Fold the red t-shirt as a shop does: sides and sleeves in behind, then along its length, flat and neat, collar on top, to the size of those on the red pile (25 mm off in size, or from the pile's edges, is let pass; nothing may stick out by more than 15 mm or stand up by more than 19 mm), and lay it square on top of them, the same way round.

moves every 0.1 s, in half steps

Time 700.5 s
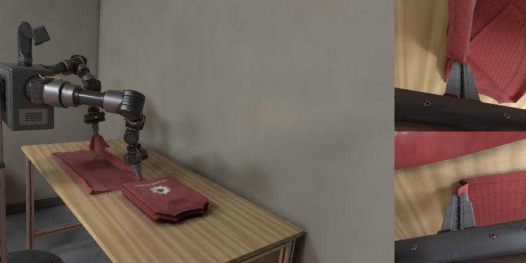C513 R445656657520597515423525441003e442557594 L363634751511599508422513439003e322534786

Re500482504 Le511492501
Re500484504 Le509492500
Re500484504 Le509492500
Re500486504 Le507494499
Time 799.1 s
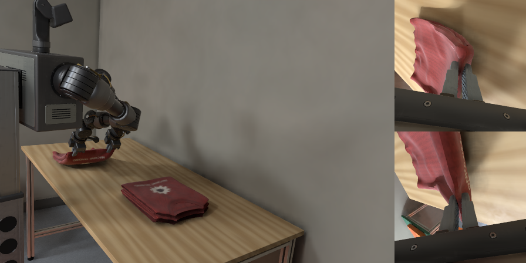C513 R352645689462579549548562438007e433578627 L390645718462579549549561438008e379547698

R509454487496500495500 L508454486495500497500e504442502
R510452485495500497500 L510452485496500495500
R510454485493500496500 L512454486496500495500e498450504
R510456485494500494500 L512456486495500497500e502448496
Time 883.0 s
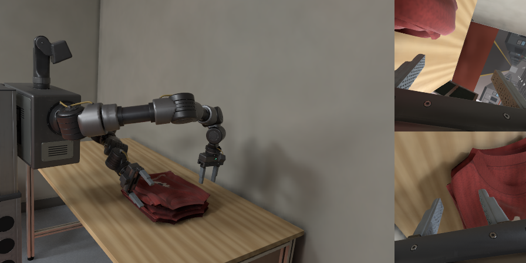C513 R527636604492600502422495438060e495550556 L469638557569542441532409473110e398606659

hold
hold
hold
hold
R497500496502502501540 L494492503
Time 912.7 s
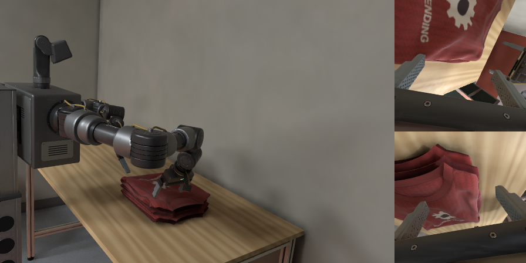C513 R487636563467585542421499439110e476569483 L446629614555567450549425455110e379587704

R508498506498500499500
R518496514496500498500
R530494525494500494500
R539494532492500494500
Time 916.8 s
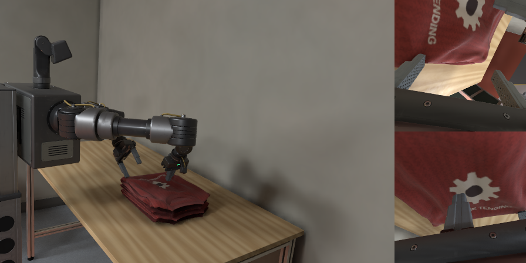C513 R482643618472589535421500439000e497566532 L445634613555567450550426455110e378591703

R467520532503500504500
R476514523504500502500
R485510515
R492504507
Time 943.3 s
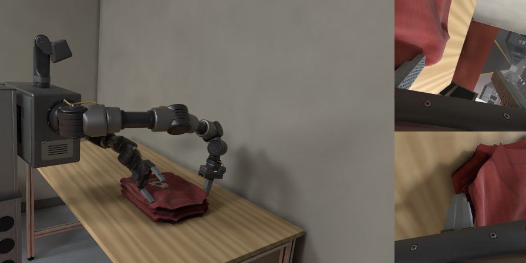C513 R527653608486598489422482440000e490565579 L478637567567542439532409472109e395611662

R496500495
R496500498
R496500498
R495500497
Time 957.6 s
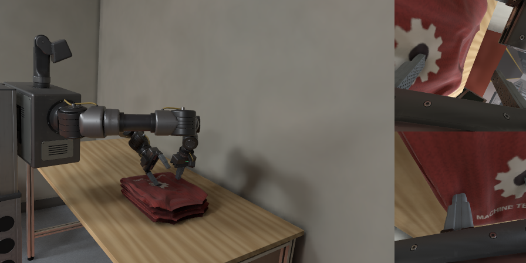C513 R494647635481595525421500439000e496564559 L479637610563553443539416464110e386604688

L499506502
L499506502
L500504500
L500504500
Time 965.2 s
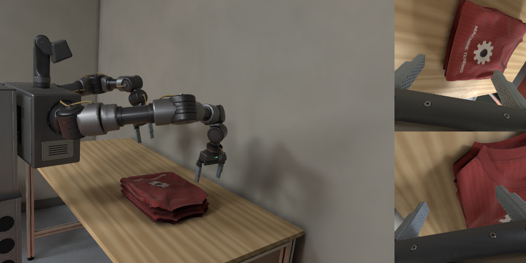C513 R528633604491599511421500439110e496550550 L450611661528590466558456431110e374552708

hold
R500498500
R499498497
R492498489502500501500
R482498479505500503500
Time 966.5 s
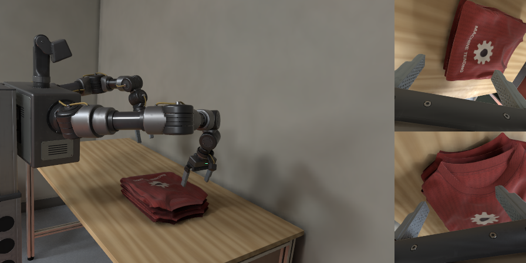C513 R513632586482595524421500439110e493554519 L450611660528590466558456431110e374552708

hold
hold
R493500492502500501500
R483500484504500502500
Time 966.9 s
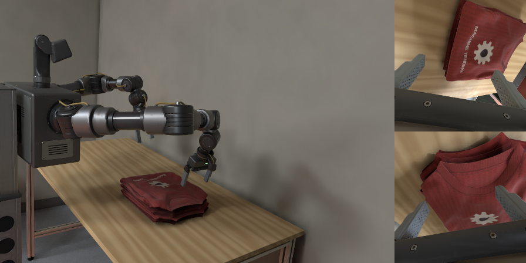C513 R513632586481595525421500439110e493554518 L450611661528590466558456431110e374552708

R472500471506500506500
R463502462508500506500
R459504458510500507500
R461502459510500507500
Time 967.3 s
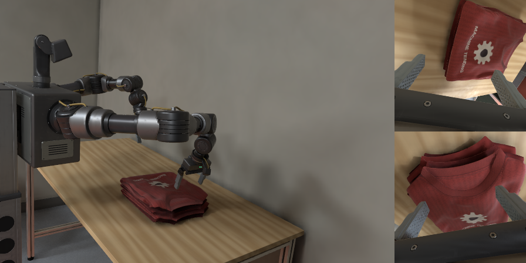C513 R506633579477593530421500439110e490558506 L450611661528590466558456431110e374552708

R469500470508500506500
R479500480504500505500
R490502490
hold
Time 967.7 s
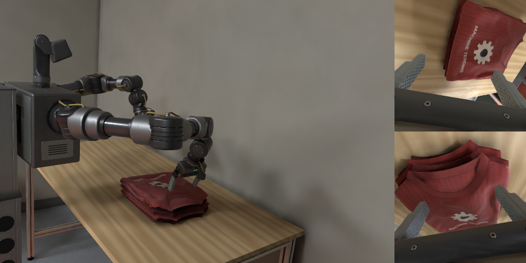C513 R501633574475591533421500439110e486560499 L450611661528590466558456431110e374552708

hold
hold
R492500494502498501500
R481500485505498503500
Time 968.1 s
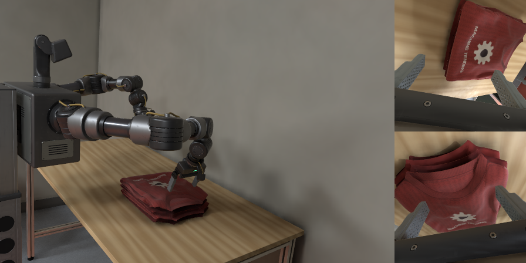C513 R500633573474590534421500438110e486561498 L450611661528590466558456431110e374552708

R469502474506500506500
R459502467508500506500
R455502462510500507500
R455504462510500507500
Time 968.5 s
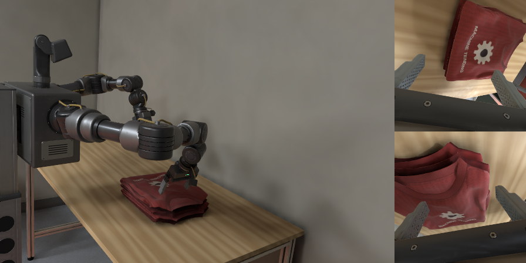C513 R493634567470587539421500439110e480565488 L450611661528590466558456431110e374552708

R465504472508500506500
R475502482
R489500492
R496500498
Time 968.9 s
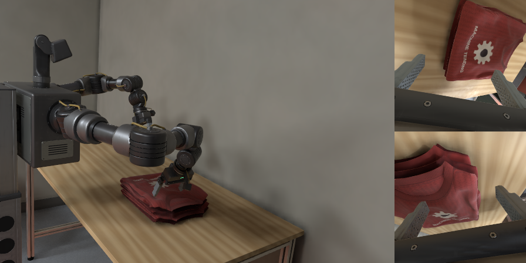C513 R487634562468585542421500439110e475568482 L450611661528590466558456431110e374552708

hold
hold
R503492499
R508482498498500499500
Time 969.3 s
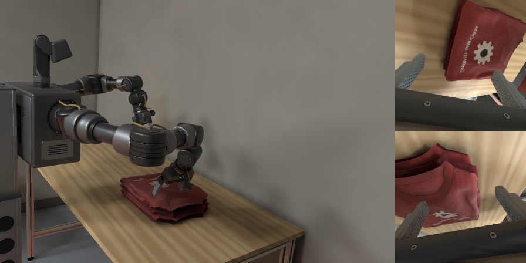C513 R488633562468585542421500439110e476567482 L450611661528590466558456431110e374552708

R515470497496500498500
R522460498493500496500
R528448499492500494500
R530440498492500494500
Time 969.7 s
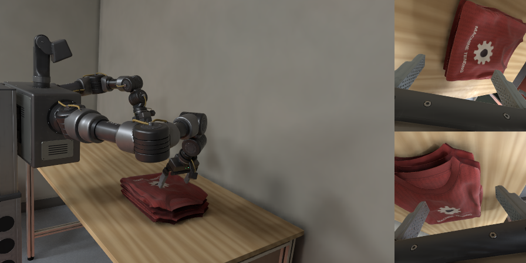C513 R493624561471588538421500439110e478565484 L450611661528590466558456431110e374552708

R530442498492500494500e515458524 Le501500498
R529446497491500495500e510440524
R529446497492500494500e505434521
R525450495492500494500e501438519
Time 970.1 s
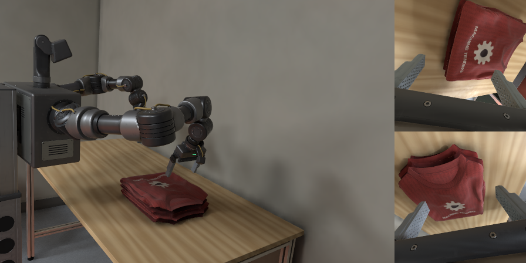C513 R498614561474591533421500439110e480554489 L450611661528590466558456431110e374552708

R521458495494500494500e499446518
R515472497495500497500e500462513
R510482498e500478509
hold
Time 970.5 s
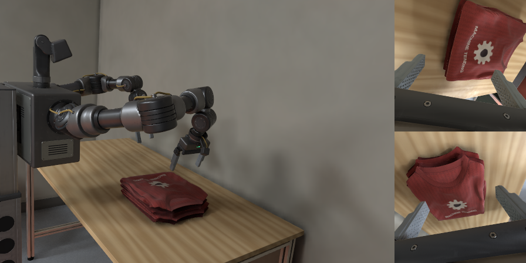C513 R502607560476592530421500439110e479546492 L450611661528590466558456431110e374552708

hold
hold
hold
hold
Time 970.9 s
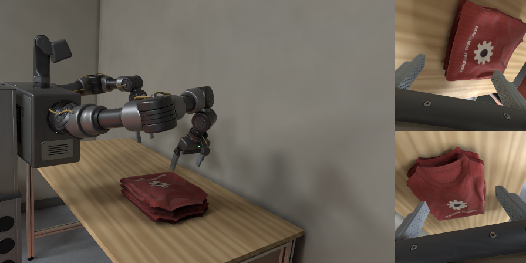C513 R502607560476592530421500439110e479546492 L450611661528590466558456431110e374552708

hold
hold
hold
hold
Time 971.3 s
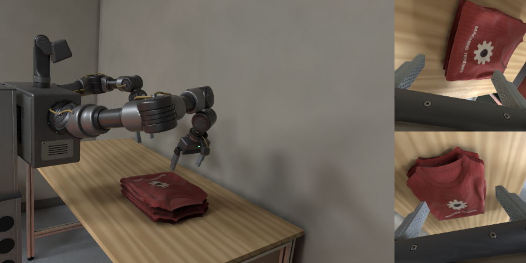C513 R502607560476592530421500439110e479546492 L450611661528590466558456431110e374552708

done
